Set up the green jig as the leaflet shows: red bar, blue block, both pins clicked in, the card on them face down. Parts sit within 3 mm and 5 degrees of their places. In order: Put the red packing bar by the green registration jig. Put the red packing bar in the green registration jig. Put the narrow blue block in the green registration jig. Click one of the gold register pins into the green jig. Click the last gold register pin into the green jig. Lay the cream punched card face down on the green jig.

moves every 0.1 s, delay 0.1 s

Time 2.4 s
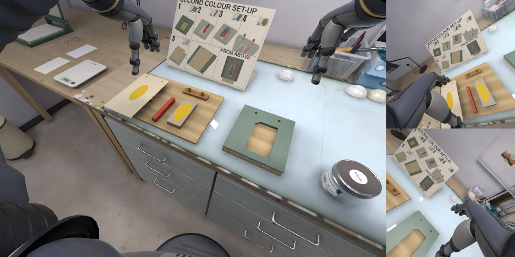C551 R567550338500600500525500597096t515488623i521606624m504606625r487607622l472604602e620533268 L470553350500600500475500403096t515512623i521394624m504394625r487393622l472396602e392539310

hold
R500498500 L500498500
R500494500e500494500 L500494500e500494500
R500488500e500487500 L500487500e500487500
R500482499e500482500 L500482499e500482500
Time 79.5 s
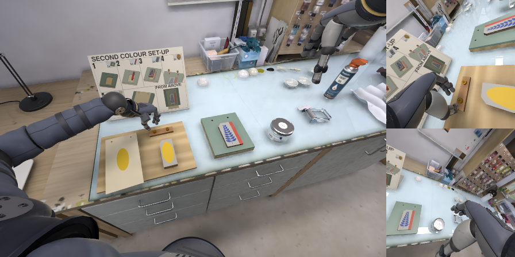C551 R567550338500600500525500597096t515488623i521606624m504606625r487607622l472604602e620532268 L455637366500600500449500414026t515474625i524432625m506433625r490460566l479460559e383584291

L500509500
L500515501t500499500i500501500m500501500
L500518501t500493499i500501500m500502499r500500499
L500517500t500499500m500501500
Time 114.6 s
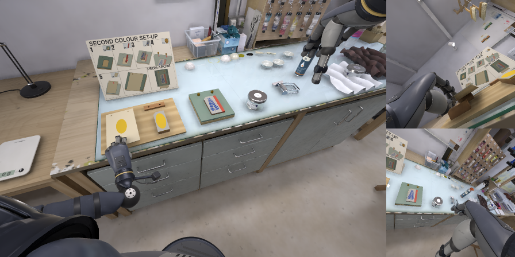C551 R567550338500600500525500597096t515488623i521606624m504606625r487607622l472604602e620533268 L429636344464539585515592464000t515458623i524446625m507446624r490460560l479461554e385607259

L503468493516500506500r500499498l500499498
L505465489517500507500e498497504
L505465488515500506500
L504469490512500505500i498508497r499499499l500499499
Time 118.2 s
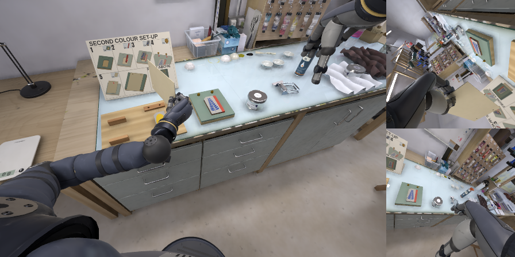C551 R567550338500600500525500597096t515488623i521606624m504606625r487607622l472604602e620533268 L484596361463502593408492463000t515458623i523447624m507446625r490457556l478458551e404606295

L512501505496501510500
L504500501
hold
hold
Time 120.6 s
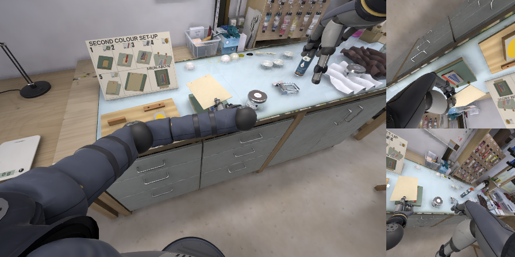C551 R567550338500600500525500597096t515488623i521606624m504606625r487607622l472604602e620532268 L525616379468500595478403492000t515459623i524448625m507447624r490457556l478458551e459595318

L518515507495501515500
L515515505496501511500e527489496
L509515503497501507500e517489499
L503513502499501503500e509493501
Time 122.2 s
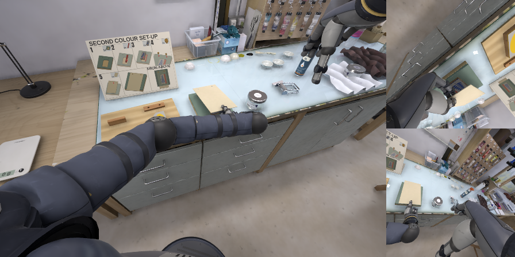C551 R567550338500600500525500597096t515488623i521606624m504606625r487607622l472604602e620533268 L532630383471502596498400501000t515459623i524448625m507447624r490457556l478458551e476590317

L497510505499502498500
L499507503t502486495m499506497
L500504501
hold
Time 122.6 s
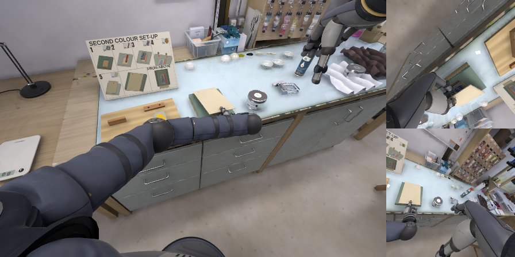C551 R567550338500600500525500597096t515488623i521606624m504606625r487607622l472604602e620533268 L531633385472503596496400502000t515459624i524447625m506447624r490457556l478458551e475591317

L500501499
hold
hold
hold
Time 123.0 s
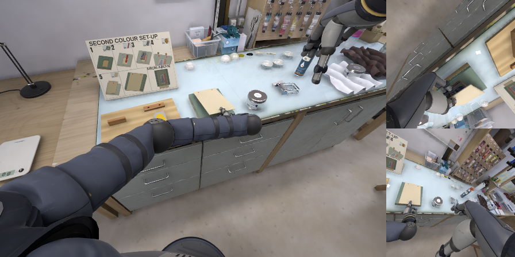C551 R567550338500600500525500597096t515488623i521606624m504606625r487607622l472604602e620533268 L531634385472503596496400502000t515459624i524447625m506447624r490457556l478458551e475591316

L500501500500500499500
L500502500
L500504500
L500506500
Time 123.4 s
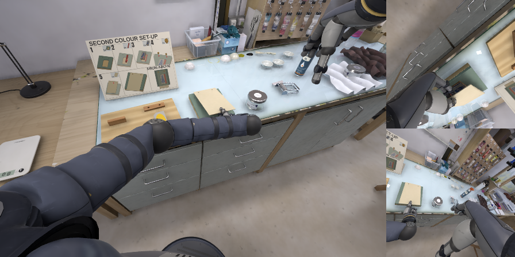C551 R567550338500600500525500597096t515488623i521606624m504606625r487607622l472604602e620533268 L531635385472504596495400502000t515459624i524447625m506447624r490457556l478458551e475591316

L500507500499501499500
L500507500497501498500
L500507499493500497500e500495504
L500508498488500496500e498490507
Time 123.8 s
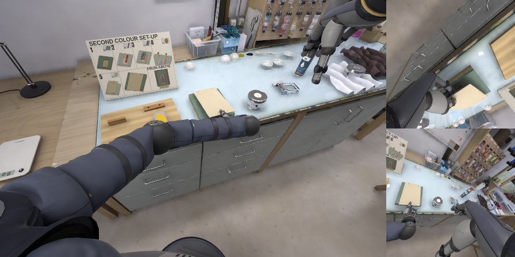C551 R567550338500600500525500597096t515488623i521606624m504606625r487607622l472604602e620533268 L532638385473510596492401508000t515459623i524447625m506447624r490457556l478458551e474591316

L500508499485500496500e498492505
L499508499484500495500e498492506
L500507499485500495500e498490506
L500507500487500496500e499490504
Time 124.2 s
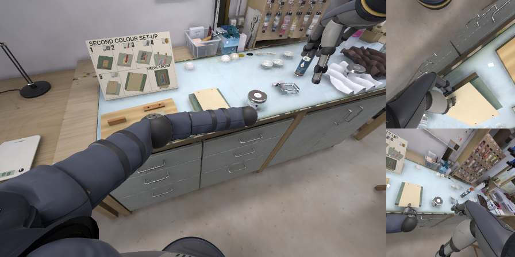C551 R567550338500600500525500597096t515488623i521606624m504606625r487607622l472604602e620532268 L532643384475533591485406530000t515458623i524447625m506446625r490457556l478458551e473587319

L500505500492500497500t501488495i498508496e500493503
L500503500496500499500e501495502
L499502501
L500501501
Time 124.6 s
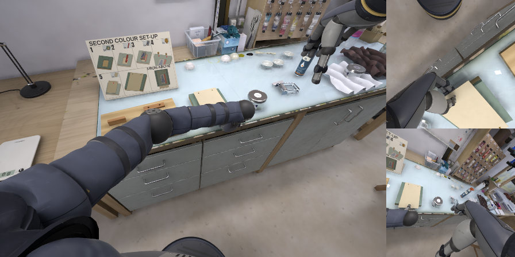C551 R567550338500600500525500597096t515488623i521606624m504606625r487607622l472604602e620532268 L532645384476541588483409537000t515458623i524447625m506446625r490457556l478458551e474585320

hold
L499501500
hold
hold
Lt501491497i498507497m500506496
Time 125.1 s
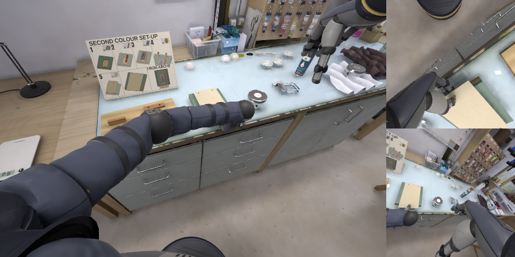C551 R567550338500600500525500597096t515488623i521606624m504606625r487607622l472604602e620532268 L532645384476541588483409537000t515458623i524446625m507445625r490457556l478458551e474585320

Lt500497499i499502499m500502499
Lt500501500i500499500m500499500
Lt500502500i500498500m500498500
Lt500504500i500497500m500497500
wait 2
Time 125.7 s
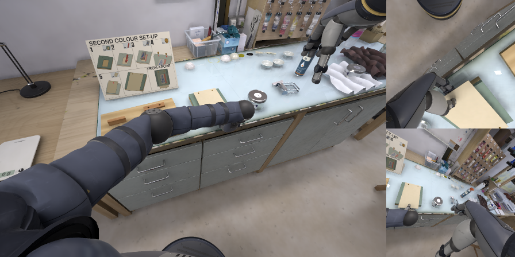C551 R567550338500600500525500597096t515488623i521606624m504606625r487607622l472604602e620532268 L532645384476541588483409538003t515461623i524443625m506442625r490457556l478458551e474585320

Lt500502501i500498500m500498500r500501502l500501503
Lt500503501i500498500r500502506
L501499497t500503501r500501505l501502506
L502499494l500501503
L503500489t500502500i500499500r500500502l500500503
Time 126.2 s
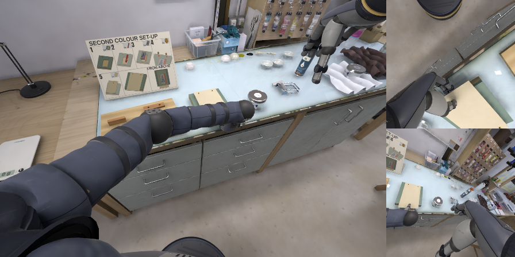C551 R567550338500600500525500597096t515488623i521606624m504606625r487607622l472604602e620532268 L532645383476541588483409538010t515465624i524441625m506440625r490459561l478460555e474585320

L504499485t500505500i500496500m500496500r500500502l500500502
L505494483t500507500i500493500m500494500r500500502
L506490481t500504500i500496500m500496500r500500502
L507484480t500507500i500493500m500493500l501500501
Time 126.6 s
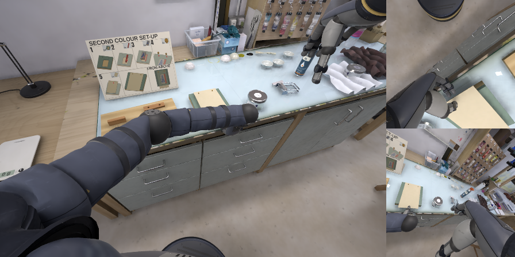C551 R567550338500600500525500597096t515488623i521606624m504606625r487607622l472604602e620532268 L534644377476541588483409538018t515469624i524437625m506437625r490459563l478460558e473586320

L507479480r500501501
L506477481r500501501
L506477482r500501501l500501501
L504479485
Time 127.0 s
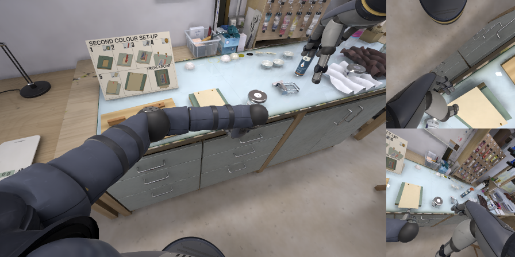C551 R567550338500600500525500597096t515488623i521606624m504606625r487607622l472604602e620532268 L537634368476541588483409538031t515476624i524430625m506430625r490460565l479460559e472583321

L503483489
L502489495
L501495499
hold
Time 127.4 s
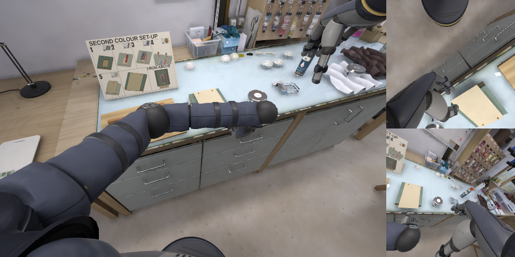C551 R567550338500600500525500597096t515488623i521606624m504606625r487607622l472604602e620532268 L538628364476541588483409538031t514476624i524430625m506430625r490460566l479461559e472582322

hold
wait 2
L500499499
hold
L500500500
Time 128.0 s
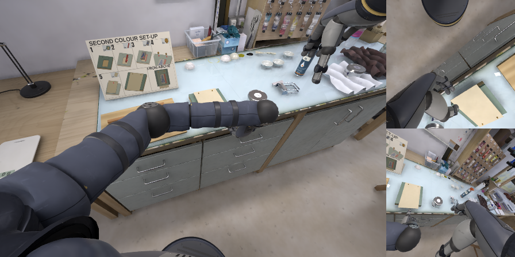C551 R567550338500600500525500597096t515488623i521606624m504606625r487607622l472604602e620532268 L538628364476541588483409538031t514476624i524430625m506430625r490460566l479461559e472581322

hold
hold
hold
hold
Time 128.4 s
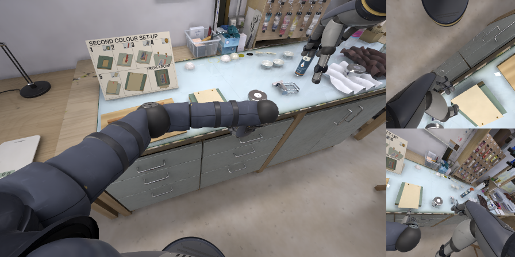C551 R567550338500600500525500597096t515488623i521606624m504606625r487607622l472604602e620532268 L538628364476541588483409538031t514476624i524430625m506430625r490460566l479461559e472581322

hold
hold
hold
hold
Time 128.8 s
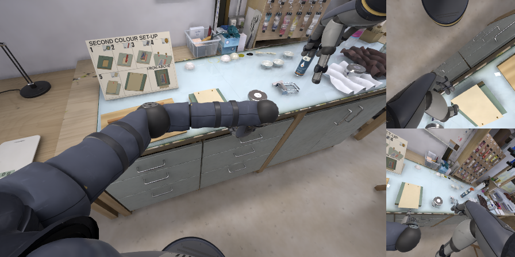C551 R567550338500600500525500597096t515488623i521606624m504606625r487607622l472604602e620532268 L538628364476541588483409538031t514476624i524430625m506430625r490460566l479461559e472581322

done
